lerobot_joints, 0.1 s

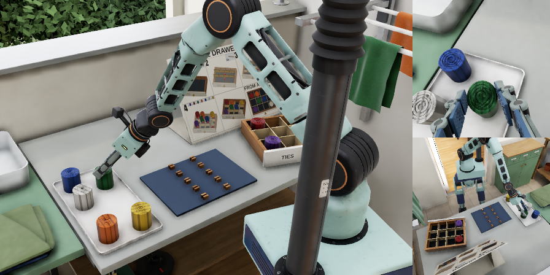R joints -30 45 3 105 -54 -14 36, 551 402 74, 40 51 -76, 79 -61 0, 46. Torso joints 386. Base. Camera -555 484 816, 81 -29 -51, -33 -94 1
{"j1.pos": -29.7, "j2.pos": 44.8, "j3.pos": 3.3, "j4.pos": 105.0, "j5.pos": -53.7, "j6.pos": -13.7, "j7.pos": 35.5, "grip.pos": 33, "t1.pos": 386.2, "forward.pos": 0.0, "left.pos": 0.0, "turn_left.pos": 0.0}

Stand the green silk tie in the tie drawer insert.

{"j1.pos": -25.4, "j2.pos": 41.5, "j3.pos": 8.2, "j4.pos": 106.1, "j5.pos": -58.0, "j6.pos": -10.2, "j7.pos": 38.2, "grip.pos": 30, "t1.pos": 386.3, "forward.pos": -0.2, "left.pos": -0.1, "turn_left.pos": 0.0}
